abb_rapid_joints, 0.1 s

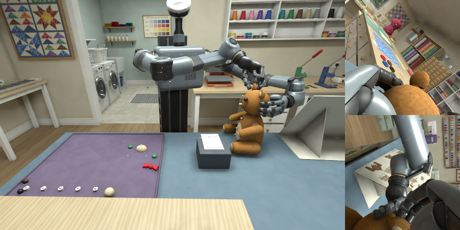R joints 89 12 -70 109 37 -85 25, 443 239 267, 63 -19 -75, 27 96 -2, 28, tips 17 24 124, 25 68 125, 6 68 125, -13 42 61. L joints 9 65 -4 98 151 -64 9, 502 228 215, -38 -92 -1, -92 38 2, 96, tips 16 20 119, 28 -93 126, 6 -98 126, -17 -92 122. Torso joints 625. Base. Camera 1067 -293 469, -88 21 -42, 24 97 -2
T_ROB_R: MoveAbsJ [88.6,12.1,-69.6,109.0,36.8,-84.9,24.7], vmax, fine, tool0;
T_ROB_R: g_MoveTo 27.5;
T_ROB_R: Set_thumb [16.8,24.1,123.6];
T_ROB_R: Set_index [25.4,68.1,124.8];
T_ROB_R: Set_middle [5.6,68.1,124.8];
T_ROB_R: Set_ring [-13.3,41.6,61.0];
T_ROB_L: MoveAbsJ [8.7,65.4,-4.3,97.6,151.4,-64.4,9.3], vmax, fine, tool0;
T_ROB_L: g_MoveTo 96.0;
T_ROB_L: Set_thumb [16.4,19.6,119.2];
T_ROB_L: Set_index [27.8,-93.3,125.7];
T_ROB_L: Set_middle [5.6,-98.4,126.1];
T_ROB_L: Set_ring [-16.6,-92.3,121.6];
Set_torso [625.3];
Set_base [0.0,0.0,0.0];

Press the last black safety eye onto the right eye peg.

T_ROB_R: MoveAbsJ [89.2,11.5,-69.0,109.1,37.4,-85.7,24.8], vmax, fine, tool0;
T_ROB_R: Set_thumb [17.3,24.9,124.0];
T_ROB_R: Set_index [25.0,68.3,124.8];
T_ROB_R: Set_middle [5.6,68.9,124.9];
T_ROB_R: Set_ring [-13.4,40.3,65.2];
T_ROB_L: MoveAbsJ [8.6,65.4,-4.2,97.6,151.5,-64.5,9.2], vmax, fine, tool0;
T_ROB_L: g_MoveTo 83.8;
T_ROB_L: Set_thumb [17.2,-15.6,126.1];
T_ROB_L: Set_index [27.8,-64.5,124.7];
T_ROB_L: Set_middle [4.6,-83.4,126.1];
T_ROB_L: Set_ring [-19.6,-88.1,121.7];
